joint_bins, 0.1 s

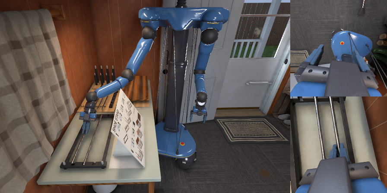R joints 27 36 51 19 -56 -54, 709 -469 835, 59 0 -81, 28 -94 21, 11. L joints 6 -32 115 0 -83 0, 232 231 713, 0 0 -100, 10 -100 0, 94. Torso joints 675. Base. Camera 1357 120 1549, -83 -24 -50, -28 96 -1

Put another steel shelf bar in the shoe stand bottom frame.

128 128 127 128 129 127 0 128 128 128 128 128 128 255 128 128 128 128
